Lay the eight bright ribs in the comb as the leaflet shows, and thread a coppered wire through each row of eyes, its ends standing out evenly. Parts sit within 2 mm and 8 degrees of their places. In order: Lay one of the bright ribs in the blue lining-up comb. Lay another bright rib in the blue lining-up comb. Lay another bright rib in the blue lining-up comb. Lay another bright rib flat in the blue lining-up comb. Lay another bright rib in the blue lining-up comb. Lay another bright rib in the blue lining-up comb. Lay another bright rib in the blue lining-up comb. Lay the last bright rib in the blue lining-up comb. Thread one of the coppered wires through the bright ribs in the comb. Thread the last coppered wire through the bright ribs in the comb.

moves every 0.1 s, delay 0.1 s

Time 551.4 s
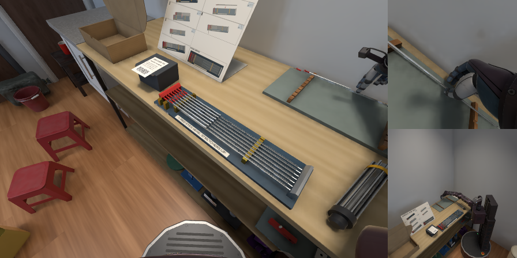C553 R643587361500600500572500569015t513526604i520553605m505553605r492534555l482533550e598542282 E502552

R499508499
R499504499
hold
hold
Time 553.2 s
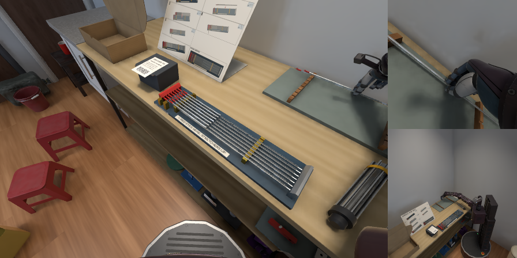C553 R643590361500600500572500569001t513531604i520545606m506545605r492534553l482533548e598543282 E502552

hold
R499495499
R499488499
R499480499
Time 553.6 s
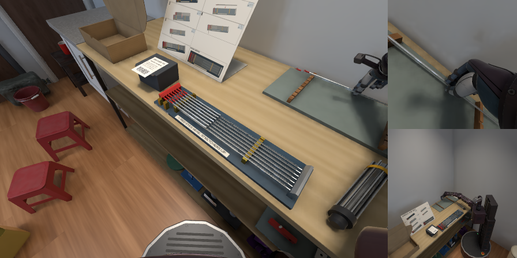C553 R643589361500600500572500569001t513531604i521545606m506545605r492534553l482533548e598542282 E502552

R499473499
R499470499
R498472499
R499477499
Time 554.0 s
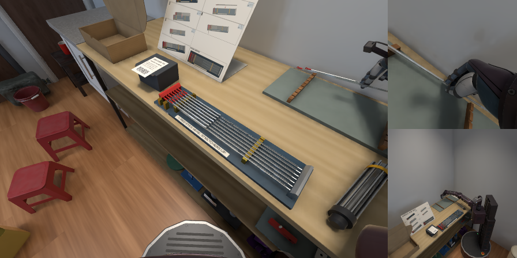C553 R643579361500600500572500569001t513531604i521544606m506545605r492534553l482533548e597538283 E502552

R499484499
R499490499
hold
hold
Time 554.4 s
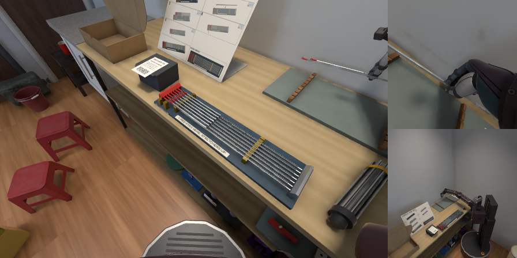C553 R643574361500600500572500569001t513531604i521544606m506545605r492534553l482533548e596536284 E502552

hold
Rt501503499i499498499m500499500
hold
hold
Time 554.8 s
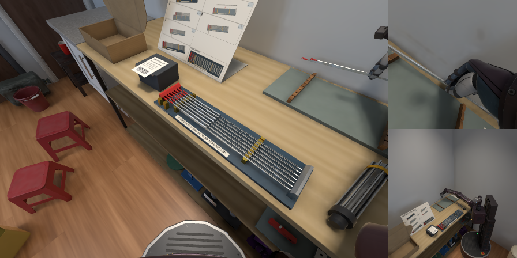C553 R643574361500600500572500569001t513531604i520544606m506546605r492534553l482533548e596536284 E502552

R490499495e510492488
R480499491
R468499486500500501500
R459499483
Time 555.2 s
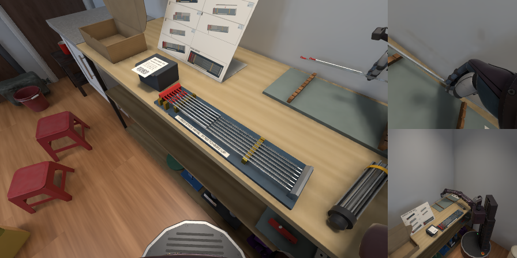C553 R638574359501600500572499569001t513531604i520544606m506546605r492534553l482533548e601533276 E502552

R451499480501500501500e519499468
R446498478
R444498477501501501500
R443498477e506496485
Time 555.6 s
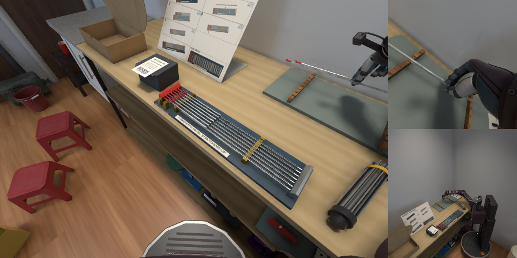C553 R619574351500600502572499569001t513531604i520544605m506546605r492534553l482533548e607532265 E502552

R444499478500500502500e503494490
R443499478500500502500e500492495
R442499479e496487500
R442499482500500501500e490477505
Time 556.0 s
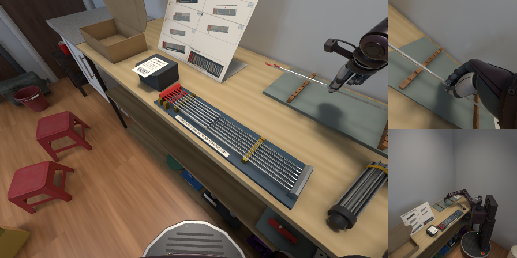C553 R597574343499600503573499568001t513531604i520544605m506546605r492534553l482533548e608529263 E502552

R441499485500500501500e484471511
R441499487e479469516
R440499490500501501500e473469521
R439499493e464464524
